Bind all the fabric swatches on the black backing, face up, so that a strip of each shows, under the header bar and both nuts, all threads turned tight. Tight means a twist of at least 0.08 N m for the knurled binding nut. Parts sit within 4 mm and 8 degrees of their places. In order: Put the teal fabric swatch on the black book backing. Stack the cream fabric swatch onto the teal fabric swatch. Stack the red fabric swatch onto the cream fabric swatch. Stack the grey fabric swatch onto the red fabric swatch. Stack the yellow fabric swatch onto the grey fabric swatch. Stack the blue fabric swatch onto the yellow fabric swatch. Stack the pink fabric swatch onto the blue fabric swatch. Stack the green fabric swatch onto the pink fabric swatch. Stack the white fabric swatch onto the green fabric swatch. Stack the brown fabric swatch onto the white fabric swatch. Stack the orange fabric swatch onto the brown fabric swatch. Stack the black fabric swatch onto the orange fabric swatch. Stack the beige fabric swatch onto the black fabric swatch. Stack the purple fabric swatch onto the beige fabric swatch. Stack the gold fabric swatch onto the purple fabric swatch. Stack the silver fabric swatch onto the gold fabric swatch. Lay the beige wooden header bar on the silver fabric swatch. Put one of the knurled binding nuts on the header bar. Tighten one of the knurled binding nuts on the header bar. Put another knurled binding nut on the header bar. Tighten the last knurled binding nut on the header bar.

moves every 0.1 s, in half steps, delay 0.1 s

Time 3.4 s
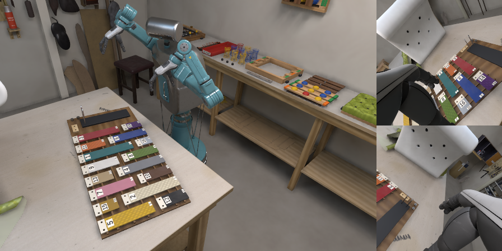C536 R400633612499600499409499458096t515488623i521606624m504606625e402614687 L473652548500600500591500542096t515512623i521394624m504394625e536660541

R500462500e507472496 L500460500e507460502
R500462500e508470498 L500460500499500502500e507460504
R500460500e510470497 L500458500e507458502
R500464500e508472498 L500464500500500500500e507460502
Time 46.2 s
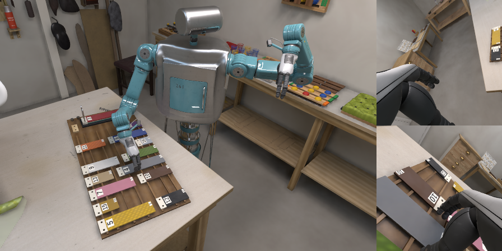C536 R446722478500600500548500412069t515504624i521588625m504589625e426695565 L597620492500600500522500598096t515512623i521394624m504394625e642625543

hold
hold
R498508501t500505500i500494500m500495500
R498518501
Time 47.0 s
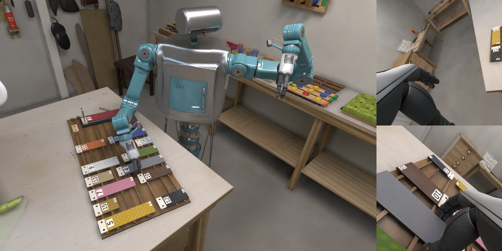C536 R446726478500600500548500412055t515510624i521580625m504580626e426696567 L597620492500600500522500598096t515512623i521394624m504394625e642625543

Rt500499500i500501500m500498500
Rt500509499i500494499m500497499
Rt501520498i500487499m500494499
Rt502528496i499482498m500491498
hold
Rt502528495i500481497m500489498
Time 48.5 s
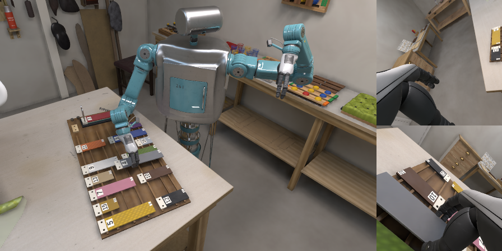C536 R441717485500600500548500412052t515512625i522579626m504579625e421695570 L597620492500600500522500598096t515512623i521394624m504394625e642625543

R437466584500500500500e461494574
R436470589e464492579
R434470591e465486581
R434470589e465482581
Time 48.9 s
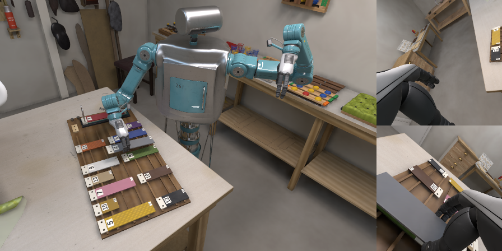C536 R427710503500600499548500412052t515512625i522579626m504579625e413693586 L597620492500600500522500598096t515512623i521394624m504394625e642625543

R434472589e471478581
R434472589e479476579
R434470589e486476577
R432470590e493478571
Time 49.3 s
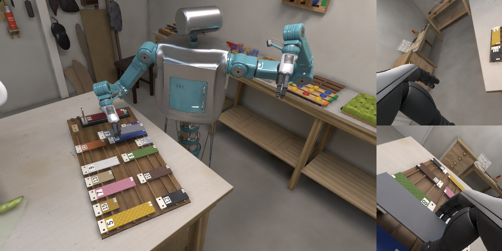C536 R413703522500600499548500412052t515512625i522579626m504579625e408688603 L597620492500600500522500598096t515512623i521394624m504394625e642625543

R432472590
R434472589
R434470589
R432472590e495464562
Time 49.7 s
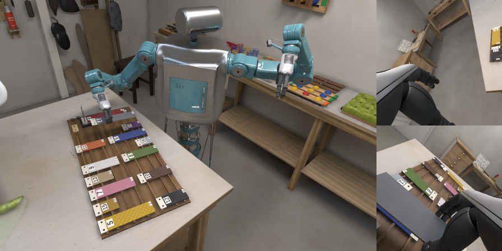C536 R399697540500600499548500412052t515512625i522579626m504579625e409684616 L597620492500600500522500598096t515512623i521394624m504394625e642625543

R432472590e490450569
R432474590e495450564
R432480590e500452558
R435490587e503454553
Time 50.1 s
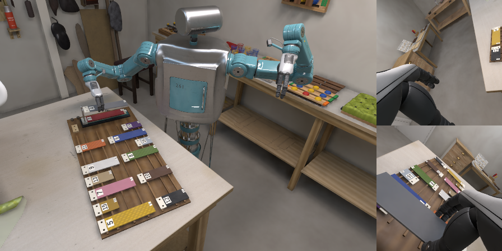C536 R385692559500600499548499412052t515512625i522579626m504579625e408674630 L597620492500600500522500598096t515512623i521394624m504394625e642625543

R440498581e502452551
R453506563e502464535
R470510540
R485508519
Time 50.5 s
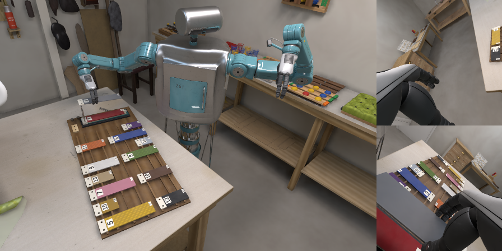C536 R375692572500600499548499412052t515512625i522579626m504579625e408667637 L597620492500600500522500598096t515512623i521394624m504394625e642625543

hold
hold
hold
R502514499
R502528499
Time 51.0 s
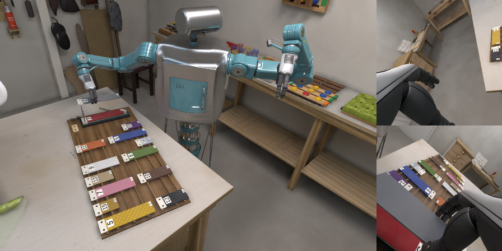C536 R374693573500600500548500412052t515512625i522579626m504579625e409668637 L597620492500600500522500598096t515512623i521394624m504394625e642625543

R500536500
R500536500
R500528500
R500518500
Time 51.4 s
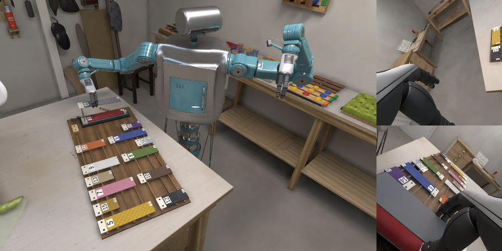C536 R374701573500600500548500412052t515512625i522579626m504579625e411670637 L597620492500600500522500598096t515512623i521394624m504394625e642625543

R500510500
hold
hold
hold
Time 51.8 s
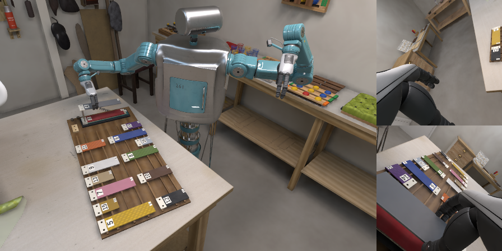C536 R374702573500600500548500412052t515512625i522579626m504579625e411670637 L597620492500600500522500598096t515512623i521394624m504394625e642625543

R500512500
R500530500
R500548500
R500558500
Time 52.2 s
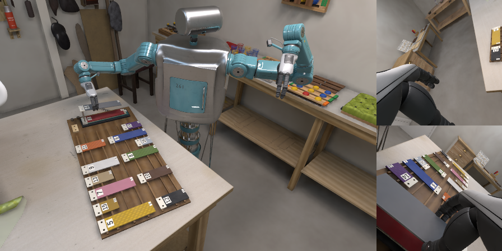C536 R374706573500600500548500412052t515512625i522579626m504579625e412672637 L597620492500600500522500598096t515512623i521394624m504394625e642625543

R502560499
R500556500
R500544500
R500530500
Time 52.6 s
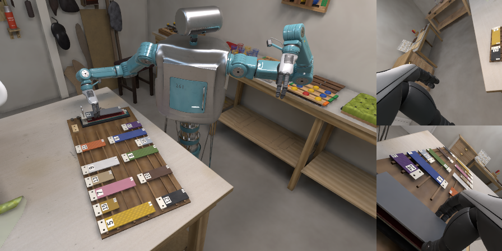C536 R374719573500600500548500412052t515512625i522579626m504579625e415675635 L597620492500600500522500598096t515512623i521394624m504394625e642625543

R500514500
hold
hold
R500500500t502522497i499486498m501493499
Rt500507500i499495500m500498500
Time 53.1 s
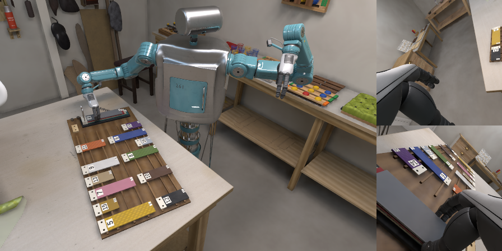C536 R374721573500600500548500412052t515512625i522579626m504579626e415676635 L597620492500600500522500598096t515512623i521394624m504394625e642625543

R500502500t500499500i500501500m500501500
Rt500499500
Rt500499500i501502500m500502500
Rt500498500i500502500m500502500
Rt500495500i500507500m500506500
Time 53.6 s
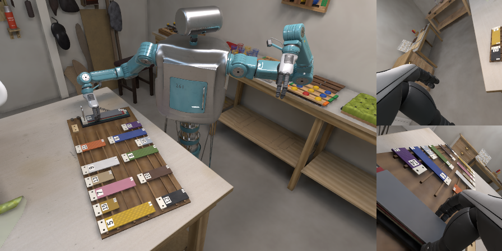C536 R374722573500600500548500412058t515509625i522582626m504582626e415676635 L597620492500600500522500598096t515512623i521394624m504394625e642625543

Rt500494500i500508500m500507500
Rt500497500i500506500
hold
hold
